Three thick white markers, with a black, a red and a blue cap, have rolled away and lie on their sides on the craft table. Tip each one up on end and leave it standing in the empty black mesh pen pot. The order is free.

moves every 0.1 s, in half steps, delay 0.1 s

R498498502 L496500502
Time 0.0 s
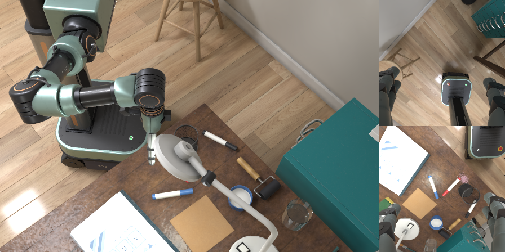C561 R483770392500600500508500600126t500425646i512574647m488574647e408737399 L575770576500600500492500400126t500575645i512426647m488426647e500736583

R500500508502500498500
R511510530510498494500
R527522566524494490500
R538530603540490485500
R540528635552492483500
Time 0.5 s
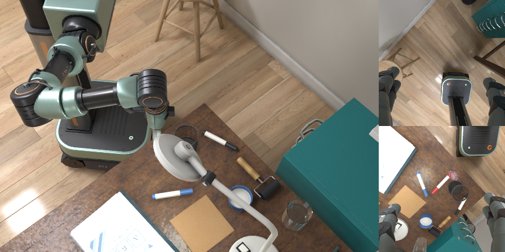C561 R488774402505599513505487599126t500425646i512574647m488574647e408739398 L575770576499600500492500400126t500575645i512426647m488426647e500737583

R533516647558494483500
R520502644556496489500
R508490618548496493500
R501488580534498497500
R499492540518498498500
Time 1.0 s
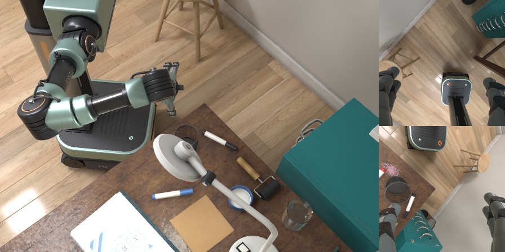C561 R495776437513582555497445583126t500425646i512574647m488574647e411748394 L575770576499600500491500400126t500575645i512426647m488426647e500736583

hold
R498498502502500500500
hold
R496498502
R496494502 L496496502e500498500
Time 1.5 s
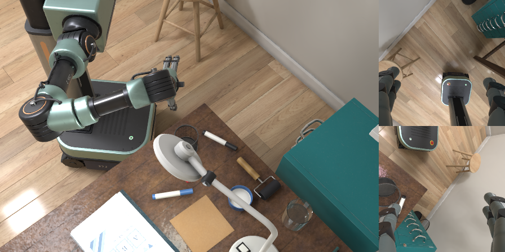C561 R495775440513579559497441580126t500425646i512574647m488574647e411750394 L575770576499600500492500400126t500575645i512426647m488426647e500736583

R496486502e502490500 L496486502e500490500
R496476502e502478500 L496474502e502480500
R496466502e500466500 L494466504e502470500
R496456502e498448504 L496458504e504470500
R496446502e496434508 L496448504e510476500
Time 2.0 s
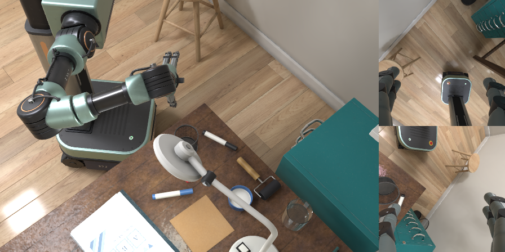C561 R495769440513579559497440580126t500425646i512574647m488574647e411746394 L575764576499600500491500400126t500575645i512426647m488426647e500731583

R498442502e496426510 L496444502e506468500
R498450502e500444504 L496450502e502460500
R496454502e500452502 L496454502e500458500
R496456502e500454500 L496456502e502460500
R498452502e500448502 L496452502e500456500
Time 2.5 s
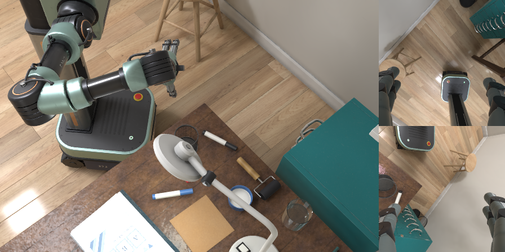C561 R495755439513579559497441580126t500425646i512574647m488574647e411731395 L575750576500600500492500400126t500575645i512426647m488426647e501721583

R498452504e500450502 L496454502e500458500
R496452502e500452502 L496454502e502458500
R496452502e500450502 L496452502e502458500
R496454502e500452502 L496454502e502458500
R496454502e500454500 L496454504e502460500
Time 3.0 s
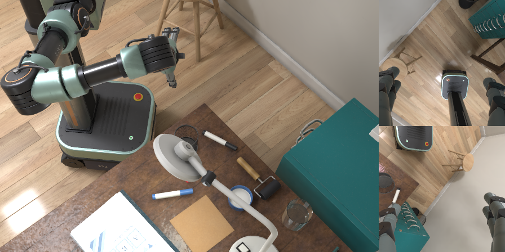C561 R495742439513580559497441580126t500425646i512574647m488574647e411715395 L575736576500600500492500400126t500575645i512426647m488426647e501706583

R496452502e500448502 L496454504e500458500
R496454502e500450502 L496454504e502458500
R496456504e502454500 L494456502e502460500
R496456504e502456500 L496456502e502460500
R496460502e504466496 L496462502e500458500
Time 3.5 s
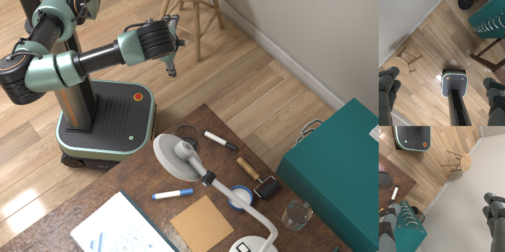C561 R495730440513580559497441580126t500425646i512574647m488574647e411706394 L575725576500600500492500400126t500575645i512426647m488426647e501696583

R496470502e506480494 L496472502e494452500
R498482502e504486498 L494482502e496468500
Le500492500
R496496502
L496498504
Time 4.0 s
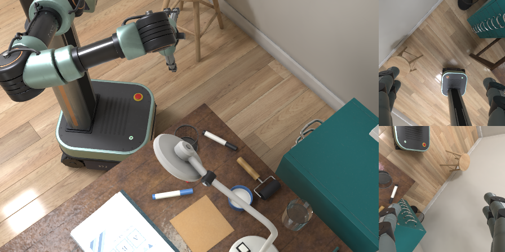C561 R495725440513579559497441580126t500425646i512574647m488574647e412701394 L575720576499600500492500400126t500575645i512426647m488426647e500686583

hold
hold
R514488506510506492500t500505500i500495500m500495500
R536480511522512486500t500512500i500488500m500488500
R558476515532520483500t500511500i500489500m500489500
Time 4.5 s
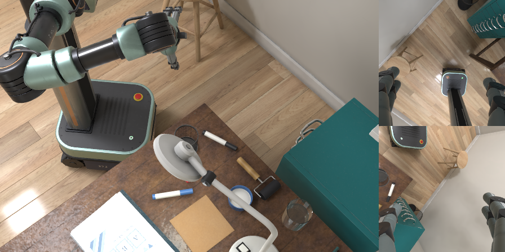C561 R498724440518576563497437577125t500428646i512570647m488570647e412702393 L575720576499600500492500400126t500575645i512426647m488426647e500687583

R572478519536526485500t500510499i500490499m500490499
R580486521540532489500t500507500i500489500m500489500
R582498519540534495500t500506500i500489500m500489500
R584514513540538499500t500506500i500488500m500488500
R582532505538542501500t500506500i500489500m500489500
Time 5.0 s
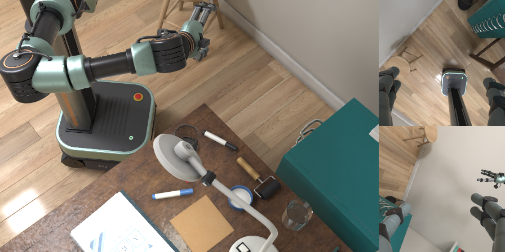C561 R520721445542549576508414551092t500443646i512552647m488552647e415701393 L576720576499600500492500400126t500575645i512426647m488426647e500687583

R576550499536544503500t500507500i500489500m500489500
R570564493534544505500t500508500i500488500m500488500
R556574487532544507500t500509500i500488500m500488500
R544582485528544508500t500509500i500488500m500488500
R530582483526542506500t500509500i500489500m500489500
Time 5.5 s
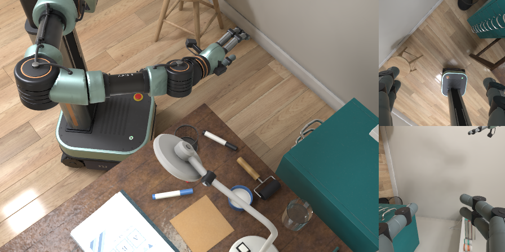C561 R540737442569528566526404513063t500455646i512534647m488534647e420707392 L576720576499600500491500400126t500575645i512426647m488426647e500687583

R518580482524542506500t500510500i500495500m500495500e490586490
R508580482524542504500t500512500i500496500m500496500e484594494
R500580480526546504500t500512500
R494578478526548506500t500507498i500492498m500492498
R488574480526548508500t500503500i500499500m500499500e466618523
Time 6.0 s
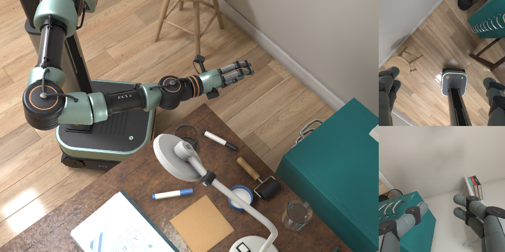C561 R545759436590519539529407478038t500471646i512526647m488526647e418729390 L576720576499600500492500400126t500575645i512426647m488426647e500687583

R484568482524548510500t500502500e467628535 Le500500500
R482564482524546514500
R482558482524546514500
R482552482524546516500
R484550480526546518500
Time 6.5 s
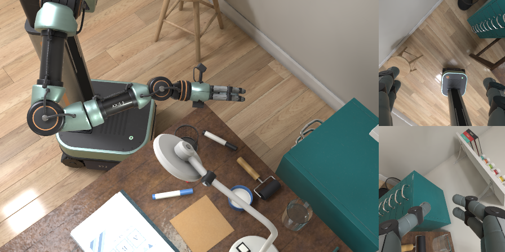C561 R542778429597523503521418446034t500474645i512525647m488525647e410761400 L575720576499600500492500400126t500575645i512426647m488426647e500686583

R486550478526544522500
R490548480526542524500
R492548484526540526500
R494550486528540528500
R498550488528536528500
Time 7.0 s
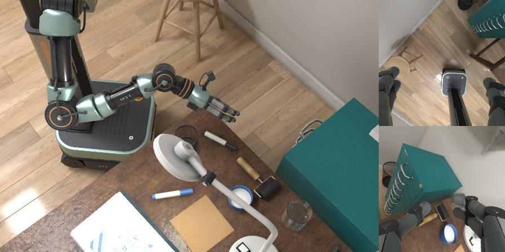C561 R539792423585546474510439421034t500474645i512525647m488525647e413785420 L575720576499600500492500400126t500575645i512426647m488426647e500686583

R504552490531536529500
R508550494533534529500
R512550498533532531500
R514548498531530531500
R516544500531530531500
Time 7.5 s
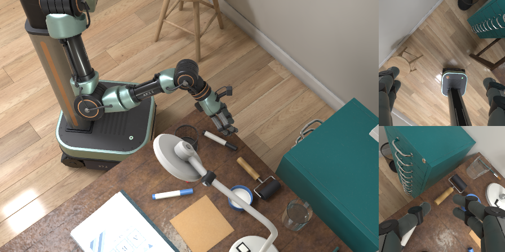C561 R541808421558576470495466406034t500474645i512525647m488525647e431794435 L576720576499600500492500400126t500575645i512426647m488426647e500686583

R516542500533532531500
R516542502533532531500
R516538502531532531500
R514534504529532534500
R512534504529532534500
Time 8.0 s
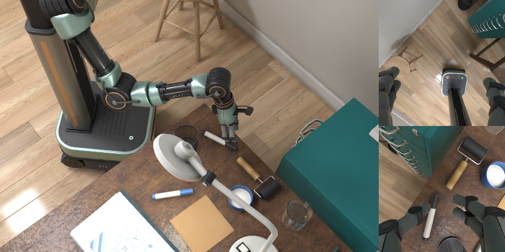C561 R545820422525595483473490404034t500474645i512525647m488525647e453790441 L576720576499600500492500400126t500575645i512426647m488426647e500686583

R508540506527530534500
R504548506525530530500 L492500502
R500552506518524524500
R498548504510514514500
R496536502
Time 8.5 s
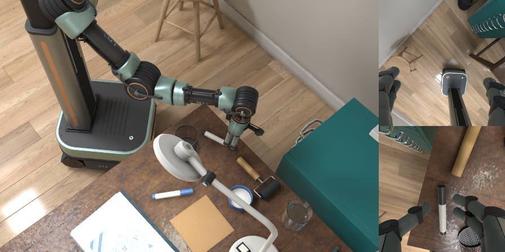C561 R546833423496600502451500413034t500474645i512525647m488525647e470778443 L576720576499600500491500400126t500575645i512426647m488426647e500685583

R496516500
hold
hold
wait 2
R498496502
R496494502
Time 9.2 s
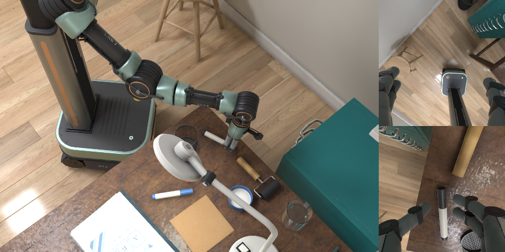C561 R546837423495600503450500413034t500474645i512525647m488525647e472777443 L576720576499600500492500400126t500575645i512426647m488426647e500685583

hold
hold
hold
R500498500500502500500
R502500500
hold
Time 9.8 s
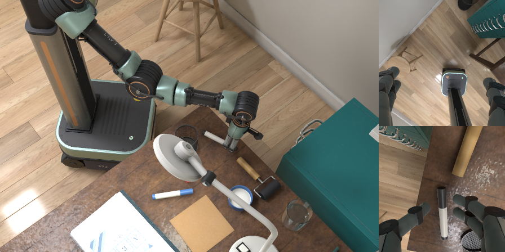C561 R546837423495600503449500414034t500474645i512525647m488525647e472777443 L576720576499600500492500400126t500575645i512426647m488426647e500685583

hold
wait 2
R494512502500498500500t500504500i500497500m500497500
R492528502t500503499i500497499m500497499
R492534504t500503500i500497500m500497500
R496532502t500503499i500497499m500497499
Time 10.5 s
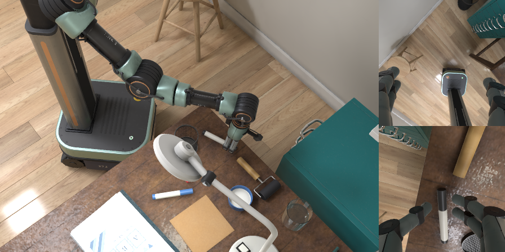C561 R546840423495600503450500413030t500476645i512523647m488523647e472777444 L576720576499600500492500400126t500575645i512426647m488426647e500685583

R498526502t500499500i500501500m500501500
R498516502t500500501i500500501m500500501
R498506500i500500501m500500501
R496500500
hold
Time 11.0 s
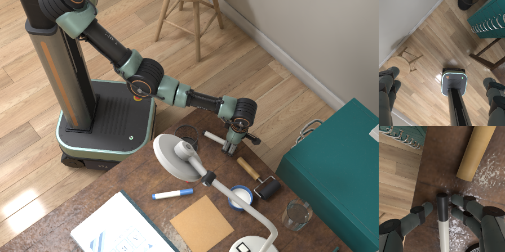C561 R546847424495600503450500413028t500477646i512522647m488522647e473776445 L576720576499600500491500400126t500575645i512426647m488426647e500685583

Rt500505500i500495500m500495500
Rt500506500i500494500m500494500
Rt500506500i500494500m500494500
Rt500506500i500494500m500494500
Rt500504500i500494500m500494500
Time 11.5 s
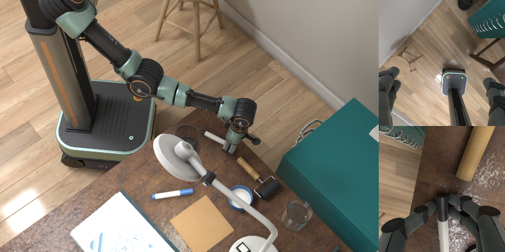C561 R546847424495600503450500413017t500483646i512517647m488516647e472777445 L576720576499600500492500400126t500575645i512426647m488426647e500685583

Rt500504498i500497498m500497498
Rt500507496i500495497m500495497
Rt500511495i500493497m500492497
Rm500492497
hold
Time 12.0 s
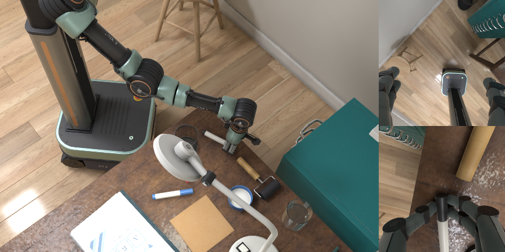C561 R546847424495600503450500413013t500485645i512515647m488515647e473777445 L576720576499600500492500400126t500575645i512426647m488426647e500685583

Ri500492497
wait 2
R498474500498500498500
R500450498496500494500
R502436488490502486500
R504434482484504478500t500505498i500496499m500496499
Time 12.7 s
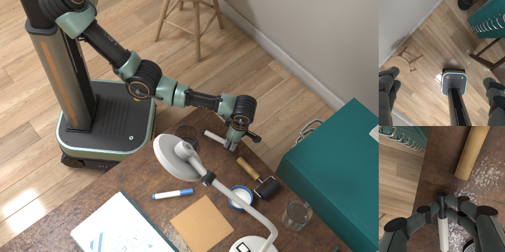C561 R546841423497600501450500413003t500491643i512510645m488510645e471778444 L576720576499600500492500400126t500575645i512426647m488426647e500685583

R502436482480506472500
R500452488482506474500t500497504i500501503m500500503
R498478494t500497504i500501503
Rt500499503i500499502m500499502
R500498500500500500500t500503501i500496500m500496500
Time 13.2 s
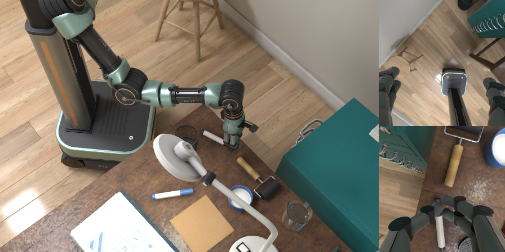C561 R547828419516598487446498416000t500492645i512508646m488508646e461785442 L575720576499600500492500400126t500575645i512426647m488426647e500685583

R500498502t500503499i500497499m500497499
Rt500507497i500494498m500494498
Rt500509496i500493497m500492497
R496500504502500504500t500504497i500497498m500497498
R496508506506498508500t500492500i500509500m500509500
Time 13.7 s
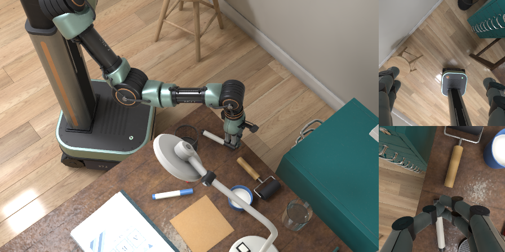C561 R547829419516598487446498416000t500496645i512504646m488504646e461785442 L576720576499600500492500400126t500575645i512426647m488426647e500685583

R496510510510496512500t500481501i500519501m500519501
R494510512510496514500t500479502i500520502m500520501
R492510512510498514500i500513501
R490512514510498514500i500506500
R492510512510496514500
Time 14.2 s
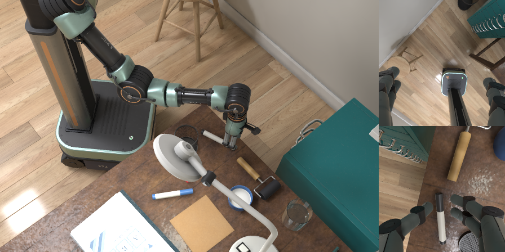C561 R546832422506600495449499414030t500476646i512523647m488522647e465782443 L576720576499600500492500400126t500575645i512426647m488426647e500685583

R492510512510496514500
R494512508506498510500
R494514506
R496512504502500502500
hold
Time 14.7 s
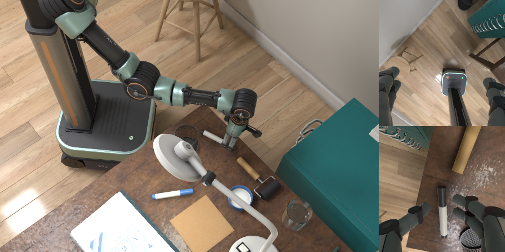C561 R545836424496600502451500413034t500474646i512525647m488525647e470779444 L576720576499600500492500400126t500575645i512426647m488426647e500685583

R498498500
hold
Rt500503500i500498500m500498500
R498508500t500503499
R498524500498500498500i500499500m500499500
R498532502t500503499i500498499m500498499
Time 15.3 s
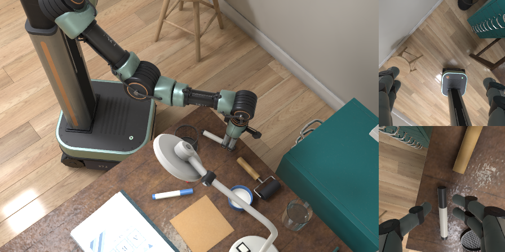C561 R545837424495600503451500413031t500476646i512524647m488524647e470778444 L576720576499600500492500400126t500575645i512426647m488426647e500685583

R496534502t500500501i500499500m500499500
R498528500t500502500i500498500m500498500
R498520500t500506498i500495499m500495499
R498510502t500501500i500499500m500499500
Rt500498500
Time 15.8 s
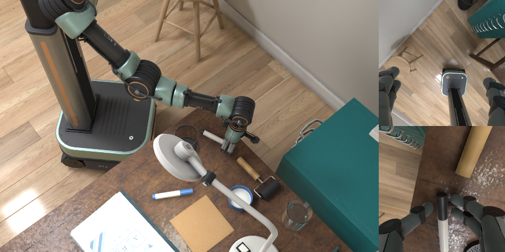C561 R545846424496600502451500413025t500479645i512521646m488521646e471779445 L576720576499600500492500400126t500575645i512426647m488426647e500685583

Rt500497501
Rt500504500i500496500m500496500
Rt500504500
Rt500504500i500496500m500496500
Rt500504500i500496500m500496500
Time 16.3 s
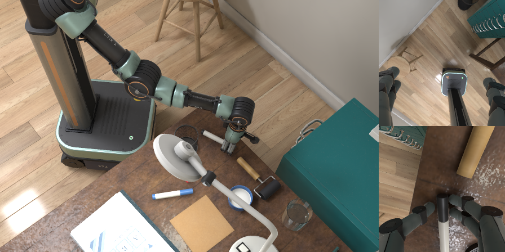C561 R545847424496600502451500413020t500481645i512518646m488518646e471779445 L576720576499600500492500400126t500575645i512426647m488426647e500685583

Rt500504500i500496500m500496500
Rt500499500i500496500m500496500
Rt500501499i500499499m500499499
Rt500506498i500497499m500497499
Rt500511496i500495498m500495498
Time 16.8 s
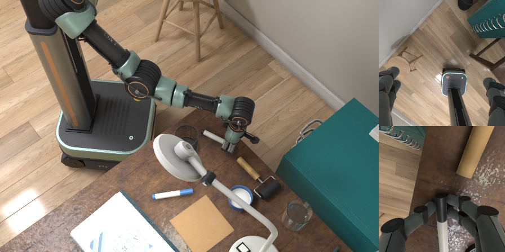C561 R545846424496600502451500413015t500482645i512515646m488515646e471779445 L576720576499600500491500400126t500575645i512426647m488426647e500685583

Ri500494498m500494498
Ri500493498m500493498
hold
hold
R498476500i500493497
R498454498498502496500
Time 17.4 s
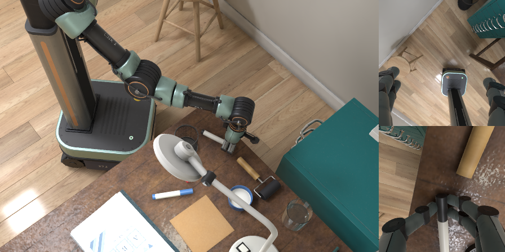C561 R545846424496600502451500413013t500485645i512515647m488515646e471779445 L576720576499600500492500400126t500575645i512426647m488426647e500685583

R502448492490504486500
R504452486482506478500
R506458486478506474500
R504464488478508472500
R498466490480508472500
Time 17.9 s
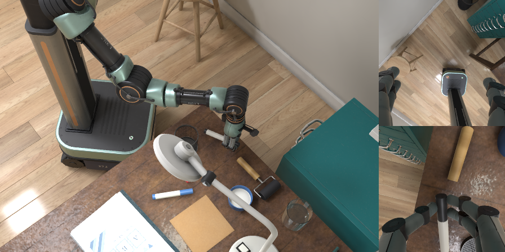C561 R546835421510599490447497415013t500485645i512515646m488515647e463785444 L575720576499600500492500400126t500575645i512426647m488426647e500685583

R492460490480508472500
R484448492478508472500
R478440492478506472500
R474430492477506470500
R470422495480506472500
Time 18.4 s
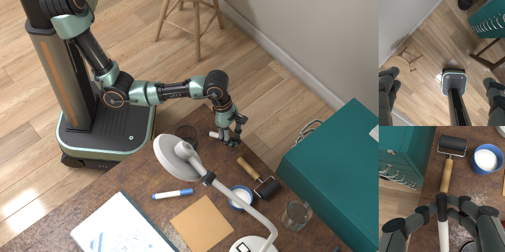C561 R545822418534589469440495420013t500485645i512515646m488515647e448793444 L576720576499600500492500400126t500575645i512426647m488426647e500685583

R464412497478506472500
R460410497478506472500
R454410499477504470500
R450420499478504472500
R442438493478506472500
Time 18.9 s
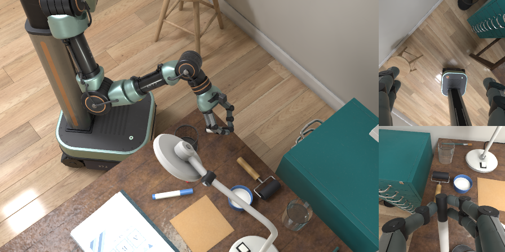C561 R535799417554569451435496424013t500485645i512515646m488515647e434796441 L576720576499600500492500400126t500575645i512426647m488426647e500686583

R438460489480508472500
R438494485482506476500
R442522485484504480500
R450524495488500482500
R462512507492496486500
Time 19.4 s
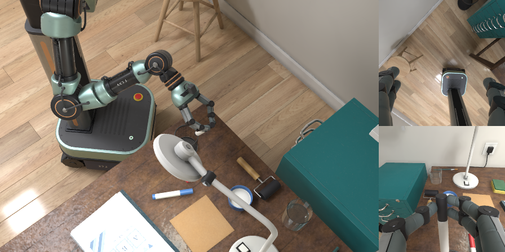C561 R520792413564545438431498428013t500485645i512515646m488515647e410795435 L575720576499600500492500400126t500575645i512426647m488426647e500686583

R478502506496496492500
hold
hold
Rt500508498m500492497
R498498502
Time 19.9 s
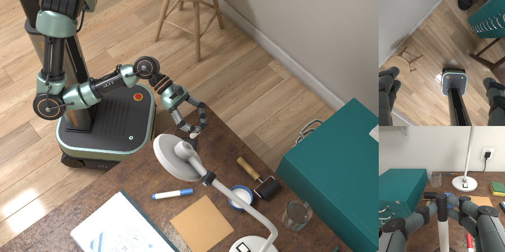C561 R515794414568538438433500426013t500485645i512515646m488515647e400792433 L575720576499600500492500400126t500575645i512426647m488426647e500686583

hold
hold
hold
R492516506502500500500
R486538512502500502500
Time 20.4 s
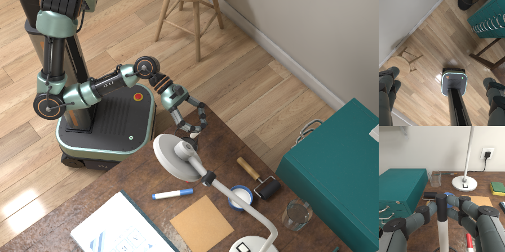C561 R515794414568538438432500426013t500485645i512515646m488514646e400792434 L575720576499600500491500400126t500575645i512426647m488426647e500686583

R480556516
R478566520
R478568520
R480564516
R482554514
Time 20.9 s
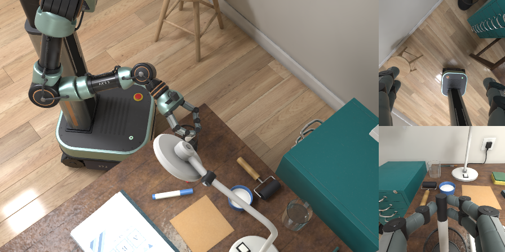C561 R511809418568539438432500426013t500485645i512515646m488514646e392796449 L575720576499600500492500400126t500575645i512426647m488426647e500686583

R484546512
R488534508
R492524506t500506498i500496499m500495498
R494512504t500502499i500498499m500498499
Rt500499500i500501500m500501500
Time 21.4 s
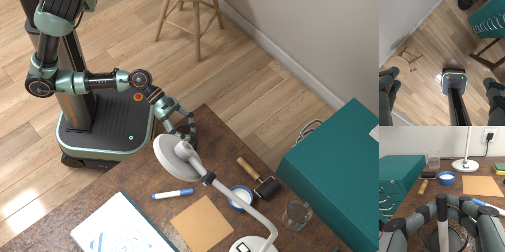C561 R508820421568539438432500426013t500485646i512515646m488514646e388796457 L575720576499600500492500400126t500575645i512426647m488426647e500686583

Rt500498500i500502500m500502500
Rt500497500i500503500m500503500
Rt500496500i500504500m500504500
Rt500495500i500504500m500505500
Ri500504500m500504500
